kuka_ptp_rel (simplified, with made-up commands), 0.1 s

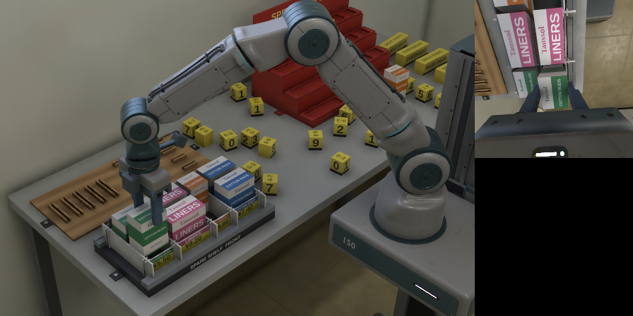R joints 40 34 5 89 -3 57 145, 505 -338 147, 0 0 -100, 0 100 0, 49. Torso joints 545. Base. Camera 1174 622 1115, -56 -59 -58, -72 69 0

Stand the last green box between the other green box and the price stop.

PTP_REL {A1 -0.18, A2 0.83, A3 -0.23, A4 0.41, A5 0.05, A6 -1.24, A7 -0.02}
GRIP(46.7)
